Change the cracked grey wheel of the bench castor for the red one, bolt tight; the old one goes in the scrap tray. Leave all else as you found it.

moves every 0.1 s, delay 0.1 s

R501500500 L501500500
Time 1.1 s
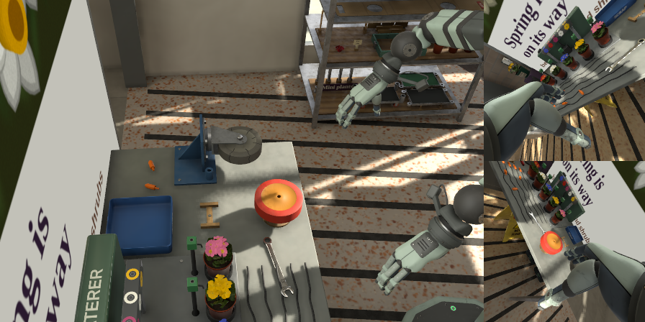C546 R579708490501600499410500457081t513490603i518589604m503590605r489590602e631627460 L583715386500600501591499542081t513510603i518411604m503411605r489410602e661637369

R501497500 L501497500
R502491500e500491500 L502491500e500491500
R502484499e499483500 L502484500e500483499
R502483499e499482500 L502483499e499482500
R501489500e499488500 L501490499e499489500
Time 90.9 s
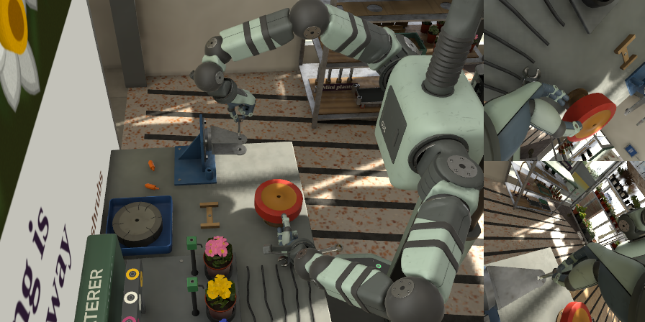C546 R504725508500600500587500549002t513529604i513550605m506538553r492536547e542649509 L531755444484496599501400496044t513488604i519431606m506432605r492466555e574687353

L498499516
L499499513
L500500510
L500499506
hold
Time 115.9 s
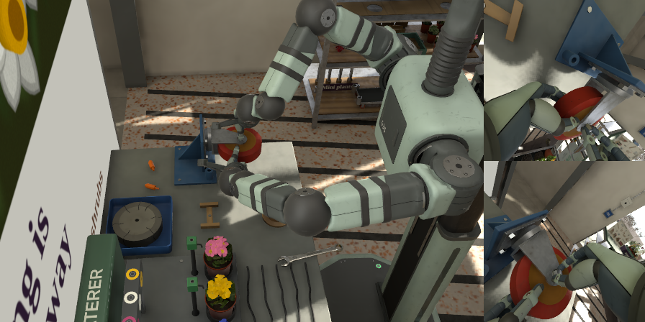C546 R505741509499600500501500600003t512528605i513549604m505538552r491536547e545645506 L502748499512495599498400495029t513481604i520440605m506439605r492464547e536689402

R502501500499554499500e491528483
R501501500499554500500e491527488
R501500500499550500500t502510497i500495498
R501500500499540500500t501501500i500499500e491516504
R501501500499527500500t500499500i500500499
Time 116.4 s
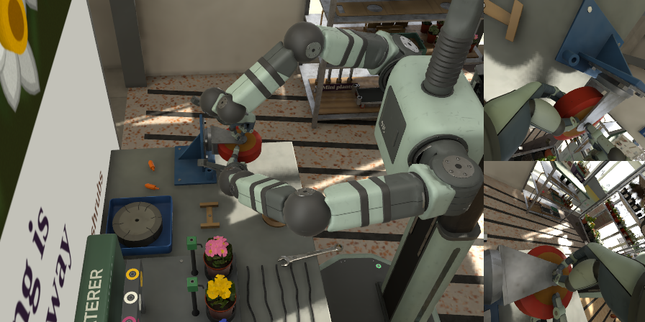C546 R505741509500600501582500557003t511528604i514549605m505538552r491536547e540659501 L502749499512495599498400495029t513481604i520440605m506439605r492464547e536689402

R501500500499513500500i500500499
Rt501499500
Rt501499500i500501500
Rt501496500i500503501
Ri501503501
Rt500498500i500502500
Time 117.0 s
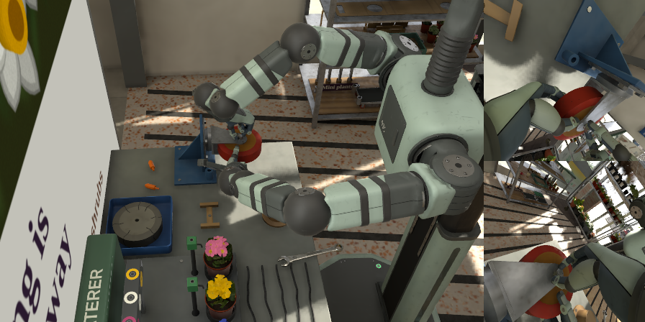C546 R504741509500600500591500542008t511525605i514552605m505538552r491536547e538661503 L502748500512495599498400495029t513481604i520440605m506439605r492464547e536689402

Rt501499500i499501500m500499504r500499504
Rt501500500i499501500m500498506r501498505
Rm500499507r501498506
Ri499501501r500499504
Rm500500504r500500503
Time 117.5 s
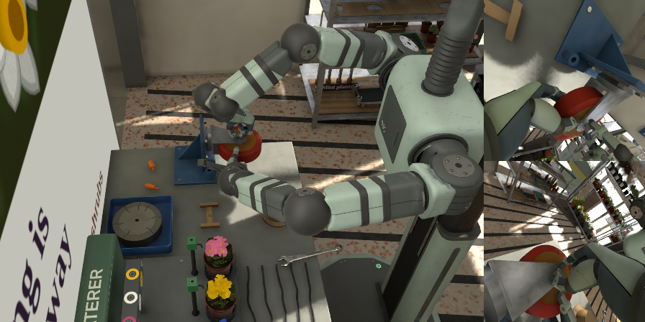C546 R504741509500600500591500543010t512523605i514554605m505536558r492534552e538661503 L502748500512495599498400495029t513481604i520440605m506439605r492464547e536689402

R502500500500499500500i499501500m500500502 L501500500500500500500t504470489i498518495m499515495
R502500500500491500500m500500502 Lt501487497i499508498m499507498
R502500500500480500500 Lt500501500i500499500m500500501
R502499500500466500500 Lm500499500
R502499500501454500500e517475489
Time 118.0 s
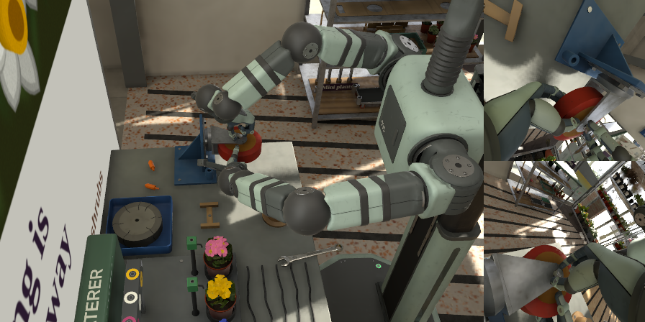C546 R504741509500600500586500551011t512522605i513556605m506536562r492534555e539659501 L502749500512496599498400496030t512482604i520439605m506439605r492464547e536689402

R501500500501448500500 Lt500500499i500499500m500500499
R502501501500447500500e515473503 Lt500502500i500499500m500499500
R501500501500447500500e511475513 Lt500507500i500495500m500495500r500501502
R500499502500447500500 Lt500509500i500490500m500491499r500501504
R500500501501447501500 Lt500507500i500490500m500491499r500502505
